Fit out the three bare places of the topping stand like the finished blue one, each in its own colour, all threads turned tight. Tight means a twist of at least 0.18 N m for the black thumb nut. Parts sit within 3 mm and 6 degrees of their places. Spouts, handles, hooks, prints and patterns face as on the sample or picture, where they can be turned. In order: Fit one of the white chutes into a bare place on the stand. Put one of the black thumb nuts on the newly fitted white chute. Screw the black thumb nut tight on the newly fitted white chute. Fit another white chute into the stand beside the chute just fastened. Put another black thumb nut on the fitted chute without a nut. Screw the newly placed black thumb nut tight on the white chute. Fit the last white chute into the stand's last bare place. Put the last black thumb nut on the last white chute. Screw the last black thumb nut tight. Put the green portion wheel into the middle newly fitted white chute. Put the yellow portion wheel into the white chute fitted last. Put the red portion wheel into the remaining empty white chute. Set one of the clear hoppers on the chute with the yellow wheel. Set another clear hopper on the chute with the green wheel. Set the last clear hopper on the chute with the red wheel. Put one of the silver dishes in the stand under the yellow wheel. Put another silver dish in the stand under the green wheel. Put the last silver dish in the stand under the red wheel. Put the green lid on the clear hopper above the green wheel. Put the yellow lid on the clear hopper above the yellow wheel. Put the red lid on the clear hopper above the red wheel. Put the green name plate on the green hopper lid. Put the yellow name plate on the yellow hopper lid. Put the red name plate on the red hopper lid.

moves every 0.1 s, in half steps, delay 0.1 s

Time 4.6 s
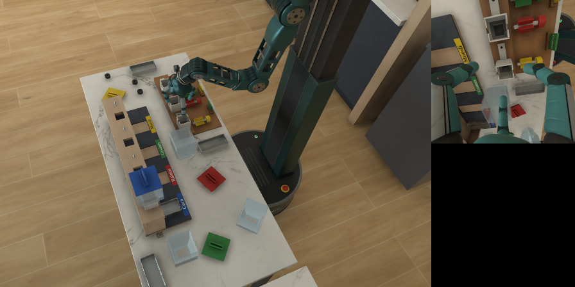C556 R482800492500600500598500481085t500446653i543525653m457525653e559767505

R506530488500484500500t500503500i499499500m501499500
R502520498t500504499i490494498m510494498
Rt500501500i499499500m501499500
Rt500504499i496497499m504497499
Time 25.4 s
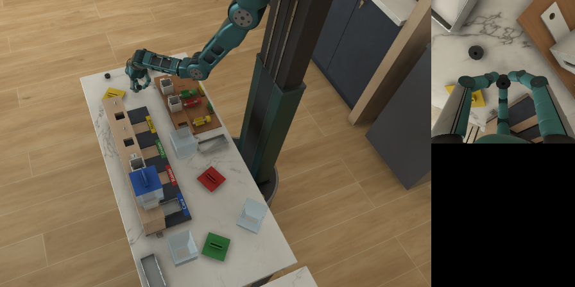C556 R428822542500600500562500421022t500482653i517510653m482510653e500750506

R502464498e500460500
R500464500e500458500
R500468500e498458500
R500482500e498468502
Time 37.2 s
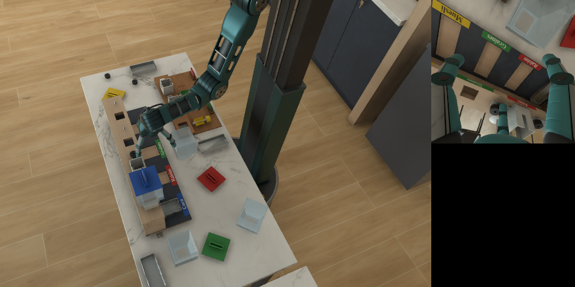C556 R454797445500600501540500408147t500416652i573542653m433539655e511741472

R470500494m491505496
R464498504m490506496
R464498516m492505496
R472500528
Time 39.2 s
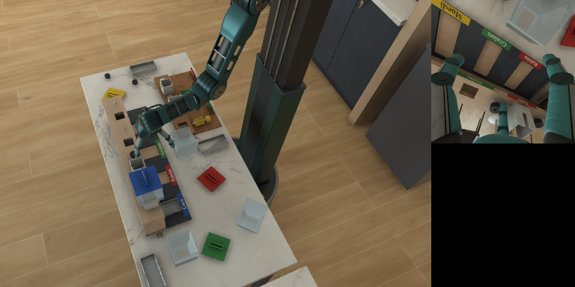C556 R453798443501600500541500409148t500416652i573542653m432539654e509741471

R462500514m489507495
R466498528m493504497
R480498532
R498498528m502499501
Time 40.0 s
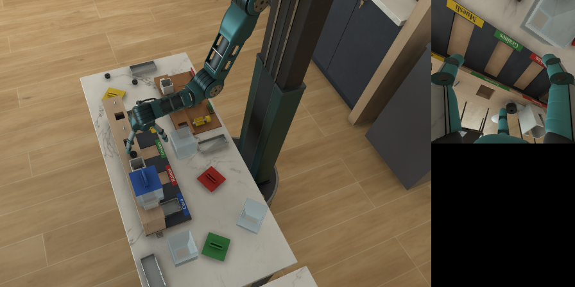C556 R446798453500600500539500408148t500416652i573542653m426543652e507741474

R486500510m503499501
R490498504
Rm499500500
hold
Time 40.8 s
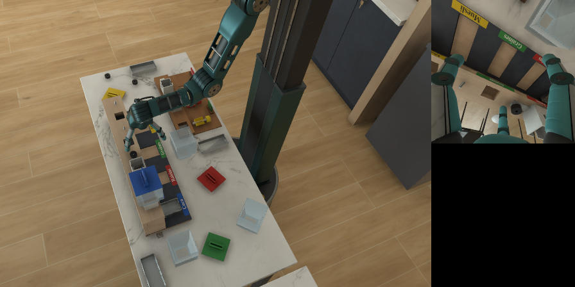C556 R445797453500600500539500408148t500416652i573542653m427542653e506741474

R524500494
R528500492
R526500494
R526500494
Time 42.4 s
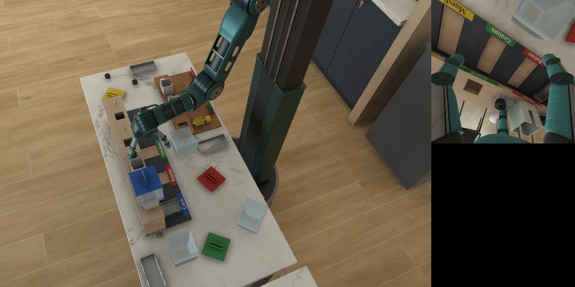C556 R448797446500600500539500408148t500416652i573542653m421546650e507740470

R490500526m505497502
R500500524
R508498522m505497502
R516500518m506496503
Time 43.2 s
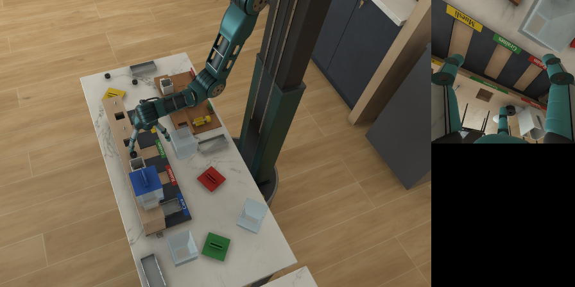C556 R452797453499600500536500407148t500416652i573542653m430540654e511742475

R530504470
R516502468m499500500
R502500472m497502499
R492500476m494503498
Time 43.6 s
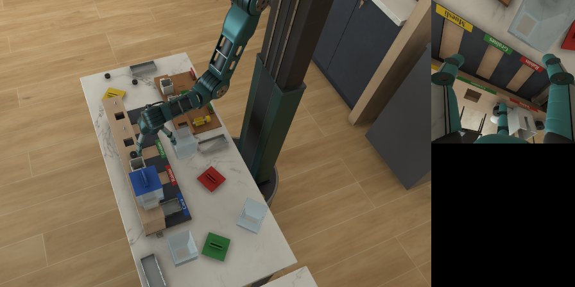C556 R455797447500600501539501408147t500416652i573542653m433539655e512742474

R484500482m494504497
R476500486m492504497
R470498492m491505496
R464498502m489506495
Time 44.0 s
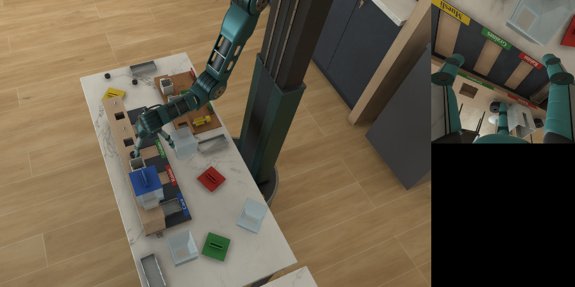C556 R453797443501600500541500409147t500416652i573542653m433539655e509741471

R462500516m489506495
R470500526m494504497
R484500530
R498498528m503498502
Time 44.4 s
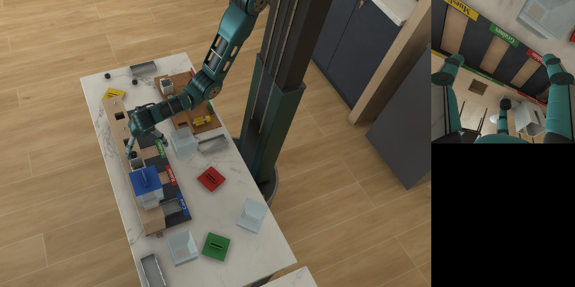C556 R446798448500600500539500408148t500416652i573542653m422545650e506740471

R506498524m505497502
R502498520m505497502
R496500520m506497503
R490502516m506497503
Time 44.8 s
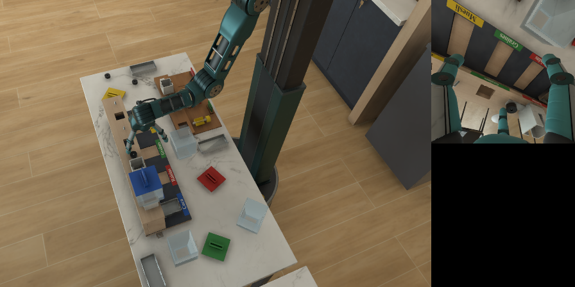C556 R447797452500600500539500408148t500416652i573542653m425543651e507741474

R486500510m502499501
R490500504
hold
hold
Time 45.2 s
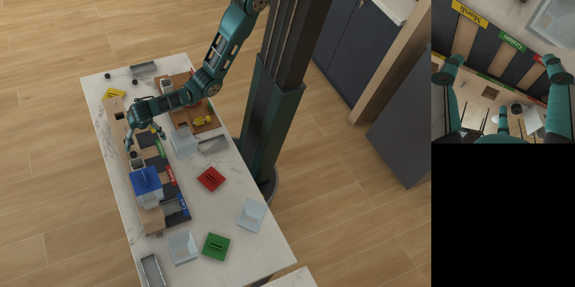C556 R445797453500600500539500408148t500416652i573542653m428542653e506741474

hold
hold
hold
R512500496
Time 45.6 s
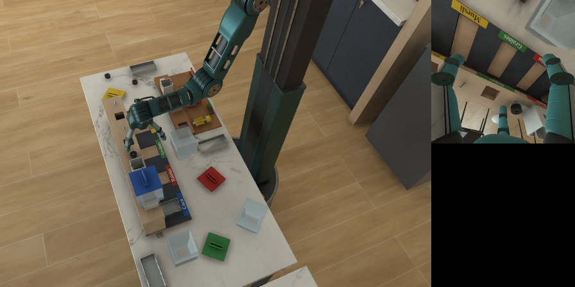C556 R445797453500600500539500408148t500416652i573542653m427542652e506741474

R524500492
R528500492
R524498494
R526500494
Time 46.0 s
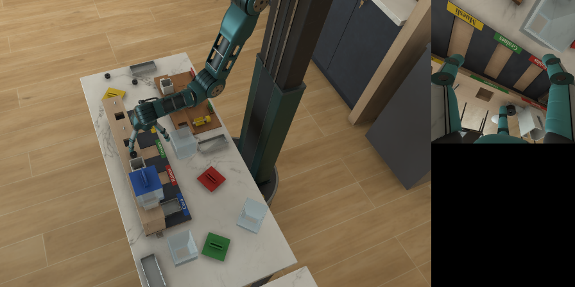C556 R450797453499600501538501407148t500416652i573542653m428542653e510742475

R530500488
R528500480m498501499
R522500472
R510500470m494503498
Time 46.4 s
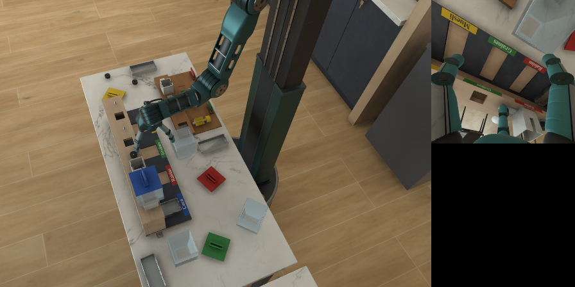C556 R455797450500600501538501408148t500416652i573542653m432540654e512743475

R500500470m493504498
R488500474m491505497
R480500478m491505496
R472500486m492505496
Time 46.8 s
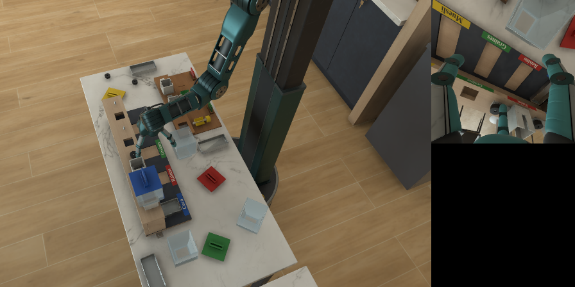C556 R454797445500600501540500408148t500416652i573542653m430540654e510741472

R468500494m491505496
R466498506m492504496
R470498516
R480500520m502499501
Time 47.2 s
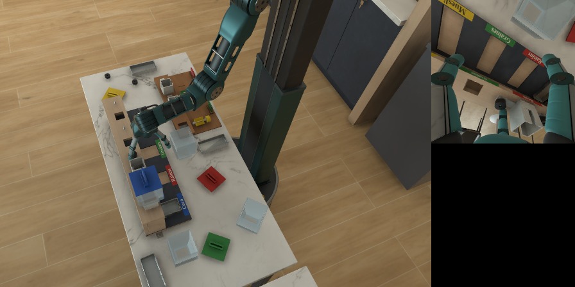C556 R448797445500600501539500408148t500416652i573542653m421546650e507740470

R488500524m505497502
R498500524
R506498522m505497502
R514500520m506497503
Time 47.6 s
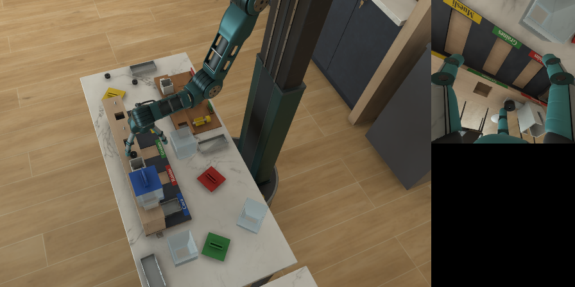C556 R447797450500600500539500408148t500416652i573542653m423545650e507741473

R522500518m507496503
R528500508m508496504
R534502498m509495504
R534502486m508495504
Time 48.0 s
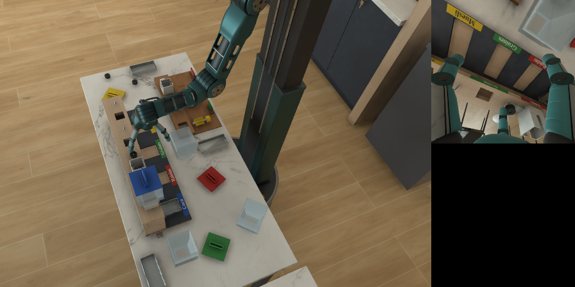C556 R450797453498600500536501407148t500416652i573542653m426543652e511742475

R534504474500494496500m507496503
R530504464
R514502464
R498500472m498501499
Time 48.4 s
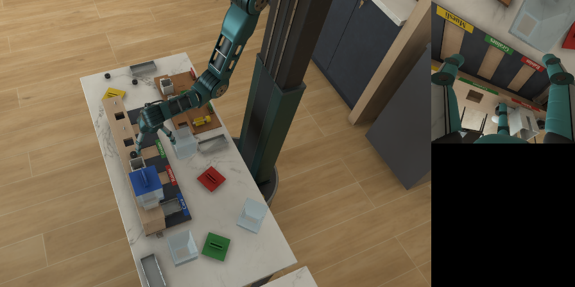C556 R456797447499600500538500407146t500416652i573542653m434538655e512742474

R486500480m495503498
R478500488m494503498
R472500492m491505497
R466502500m487508495
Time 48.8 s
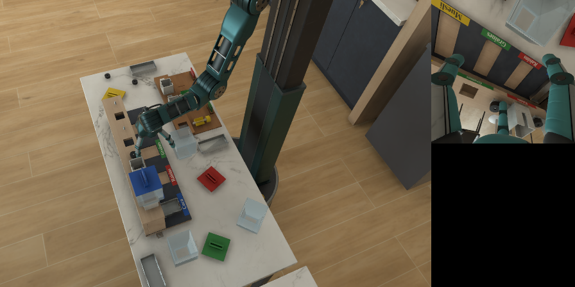C556 R454797444501600500541500409142t500416652i573542653m439535657e509741471

R458502506m483510493
R454504516m480512492
R452502524m476514490
R450496528m474515489
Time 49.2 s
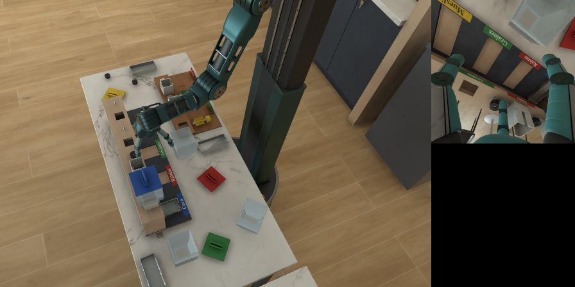C556 R453797445503600499547498412143t500416652i573542653m438536656e509741472

R448488525m473516487
R448478519m473515486
R452472514m473515485
R456474494m473516485
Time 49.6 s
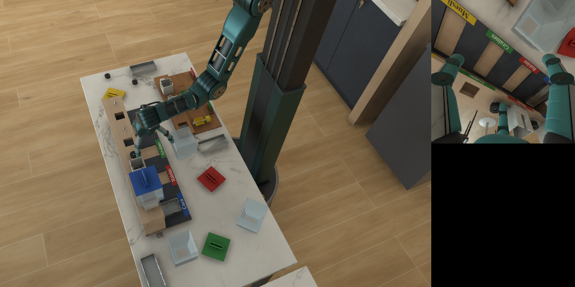C556 R453796447506600503550499413146t500416652i573542653m434538655e508741472

R456478478m472516484
R458480478m469518482
R460482486m467519480
Rm485508490
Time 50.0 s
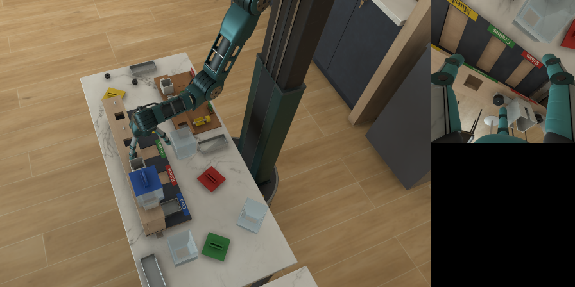C556 R447793444501600501541500409148t500416652i573542653m407553640e505738469

R498502498m512493507
R506500496498504502500t500504500i498499499m521488512
R498502486500496502500t500505500i496497499m521488510
R484510476500488500500m514492505
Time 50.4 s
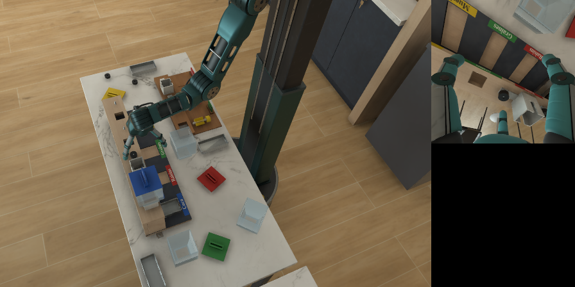C556 R447794442500600500541500409148t500419652i571541653m425543650e504738468

R466516460500480500500i496498500m509495502
R458520452500476500500t500501500i495497500m506496501
R464518458500478500500t500502500i495497500m505497500
R476512472500486500500t500503500i495497500m505497500
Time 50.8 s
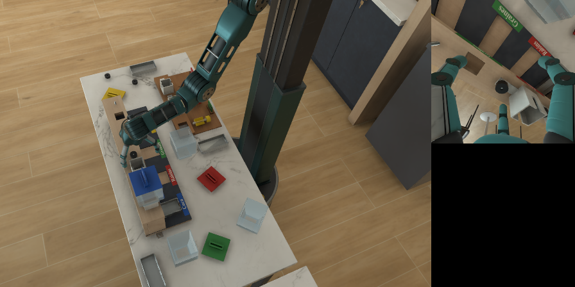C556 R439798432501600501556500417134t500422652i564537652m436537652e498733461

R490504486498492502500t500503500i496497500m505497500
Rt500504500i496497500m505497500
Rt500504500i495497500m505497500
R498500500t500504500i495497500m505497500
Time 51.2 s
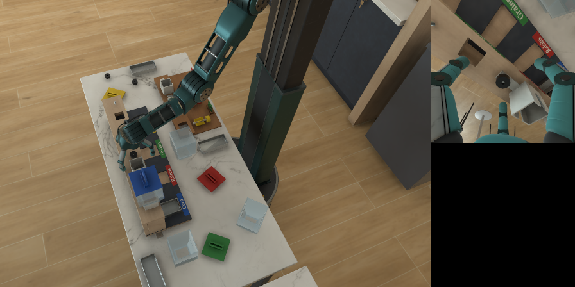C556 R438798431500600500557500418124t500427653i559534652m441534652e497732460

Rt500504500i495497500m505497500
Rt500504500i495497500m505497500
Rt500504500i495497500m505497500
Rt500504500i495497500m505497500
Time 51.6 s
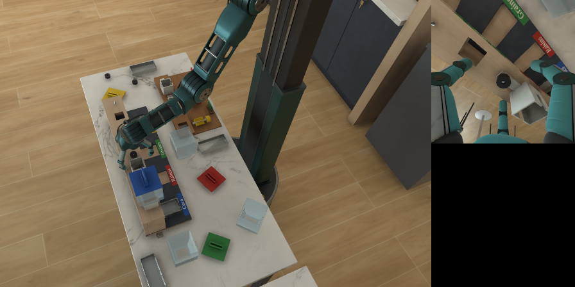C556 R438798431500600500557500418110t500432653i553531652m447530652e497732460

Rt500504500i495497500m505497500
Rt500505500i495497500m505497500
Rt500505500i495497500m505497500
Rt500505500i495497500m505497500
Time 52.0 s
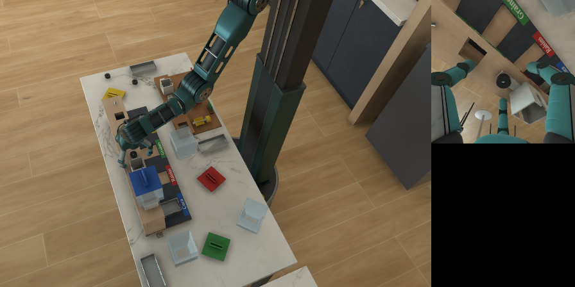C556 R438798431500600500557500418099t500437653i548528652m452528652e497732460

Rt500505500i495497500m505497500
Rt500505500i495497500m505497500
Rt500505500i496497500m504497500
Rt500504500i496497500m504498500
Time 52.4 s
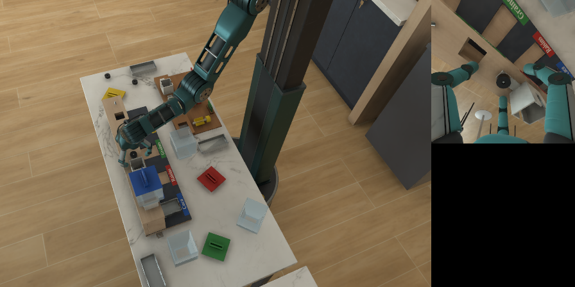C556 R438798431500600500557500418086t500443653i542524652m458524652e497732460

Rt500504500i496498500m504498500
Rt500505500i496498500m504498500
Rt500505500i496498500m504498500
Rt500505500i496498500m504498500
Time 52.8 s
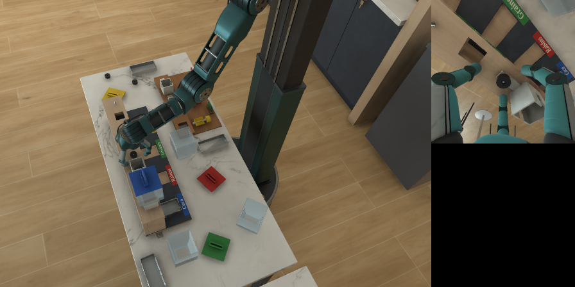C556 R438798431500600500557500418076t500449653i538522652m462522652e497732460

Rt500505500i496498500m504498500
Rt500505500i496498500m504498500
Rt500505500i496498500m504498500
Rt500505500i496498500m504498500
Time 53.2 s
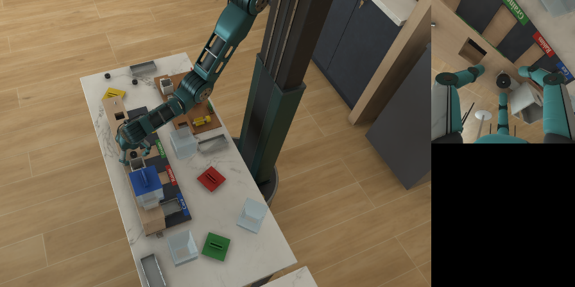C556 R438798431500600500557500418064t500456653i533519652m467519652e497732460

Rt500505500i496498500m504498500
Rt500505500i496498500m504498500
Rt500505500i496498500m504498500
Rt500505500i496498500m504498500
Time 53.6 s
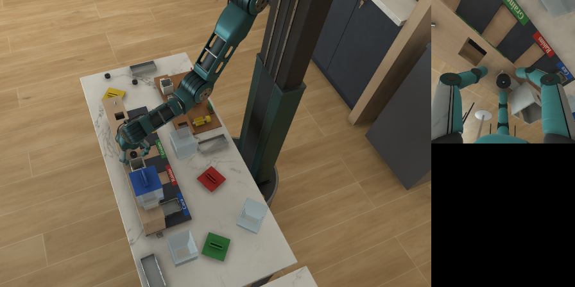C556 R438798431500600500557500418055t500461653i530517652m470517652e497732460

Rt500505500i496498500m504498500
Rt500505500i496498500m504498500
Rt500505500i496498500m504498500
Rt500505500i496498500m504498500
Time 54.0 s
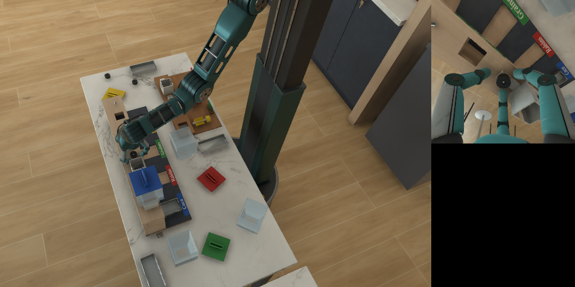C556 R438798431500600500557500418043t500468653i525514652m475514652e497732460

Rt500505500i496498500m504498500
Rt500505500i496498500m504498500
Rt500505500i496498500m504498500
Rt500505500i496498500m504498500
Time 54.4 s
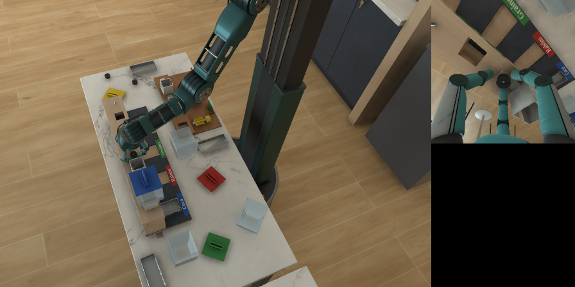C556 R438798431500600500557500418032t500474653i520512652m480512652e497732460

Rt500505500i496498500m504498500
Rt500505500i496498500m504498500
Rt500505500i496498500m504498500
Rt500505500i500500499m499500500
